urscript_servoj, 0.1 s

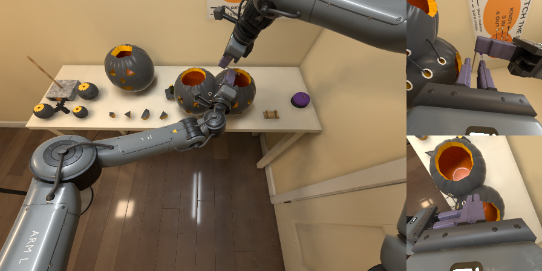R joints 123 28 -125 72 -54 30 -96, 680 -201 249, 32 25 -91, 83 -54 14, 2. L joints 86 1 -112 81 26 -50 -26, 638 -215 226, 86 -51 3, -22 -31 93, 18. Torso joints 438. Base. Camera 222 -15 631, 45 -11 -89, -24 -97 0
servoj([2.1418, 0.4849, -2.1788, 1.2606, -0.9477, 0.5173, -1.6724]) # right
rq_move(249) # right
servoj([1.4924, 0.0151, -1.9502, 1.4164, 0.4612, -0.8713, -0.4533]) # left
rq_move(207) # left
set_torso([0.438])
set_base([0.000, 0.000, 0.0000])

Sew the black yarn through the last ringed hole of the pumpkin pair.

rq_move(255) # right
servoj([1.4784, -0.0045, -1.9211, 1.3643, 0.4178, -0.8497, -0.4376]) # left
set_base([0.000, 0.000, -0.0002])
